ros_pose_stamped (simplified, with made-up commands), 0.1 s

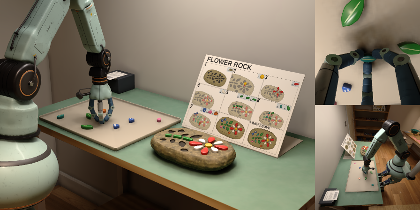R 390 84 23, 0 0 -100, 71 70 0, 19, tips 0 -16 147, 16 9 147, -16 9 148. Base. Camera -817 -1281 753, 70 62 -35, 66 -75 0
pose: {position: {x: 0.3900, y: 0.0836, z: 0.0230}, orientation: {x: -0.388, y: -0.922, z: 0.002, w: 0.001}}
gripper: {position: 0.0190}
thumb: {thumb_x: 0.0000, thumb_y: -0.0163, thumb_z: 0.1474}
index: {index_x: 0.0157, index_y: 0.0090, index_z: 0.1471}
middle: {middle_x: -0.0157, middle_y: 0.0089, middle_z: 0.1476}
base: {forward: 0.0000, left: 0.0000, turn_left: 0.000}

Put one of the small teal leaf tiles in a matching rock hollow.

pose: {position: {x: 0.3900, y: 0.0836, z: 0.0228}, orientation: {x: -0.388, y: -0.922, z: 0.002, w: 0.001}}
gripper: {position: 0.0040}
thumb: {thumb_x: 0.0000, thumb_y: -0.0123, thumb_z: 0.1454}
index: {index_x: 0.0107, index_y: 0.0060, index_z: 0.1451}
middle: {middle_x: -0.0097, middle_y: 0.0059, middle_z: 0.1446}
base: {forward: 0.0000, left: -0.0002, turn_left: 0.000}
